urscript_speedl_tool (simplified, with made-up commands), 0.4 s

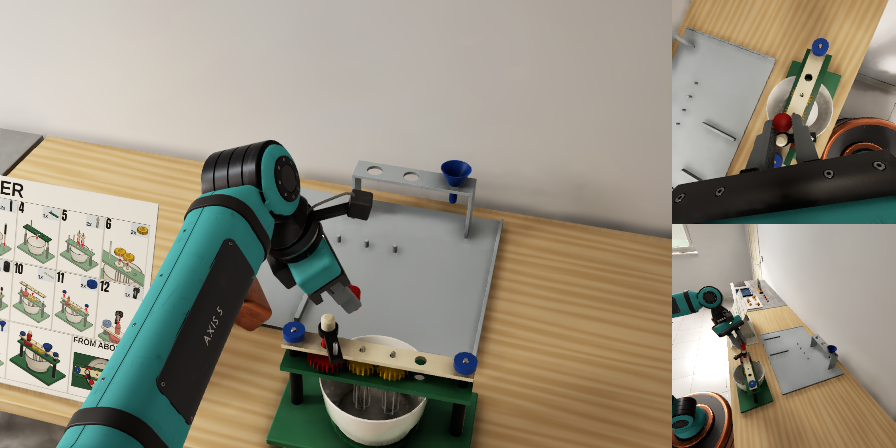R 12 702 742, 45 87 20, 34 4 -94, 21. Base. Camera 1801, 0 62 78, 100 0 0

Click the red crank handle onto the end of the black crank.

speedl(in_tool([-0.059, 0.041, 0.024, -0.03, 0.00, 0.07]), a=5)
rq_move(255)
set_base([0.000, 0.000, 0.000])
